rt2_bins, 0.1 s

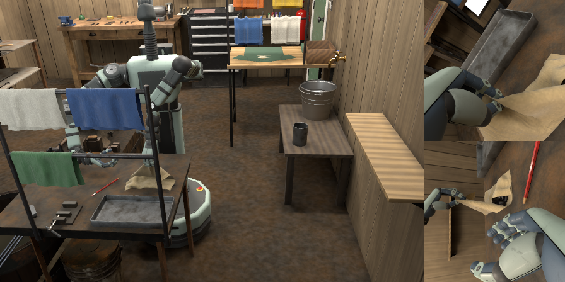R 395 -198 812, -21 87 45, 65 47 -60, 39, tips 13 14 104, 18 65 105, 3 66 105, -11 66 102. L 523 12 831, -4 2 -100, -98 19 5, 0, tips 12 -45 100, 18 -47 106, 3 -45 105, -10 -40 103. Base. Camera 1969 364 1724, -88 -3 -47, -1 100 -4

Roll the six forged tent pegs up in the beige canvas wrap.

0 128 128 128 128 128 128 130 128 128 128 128 128 128 128 128 128 128 128 128 128 128 128 128 128 128 255 128 128 128 128 128 128 128 128 128 128 128 128 128 128 128
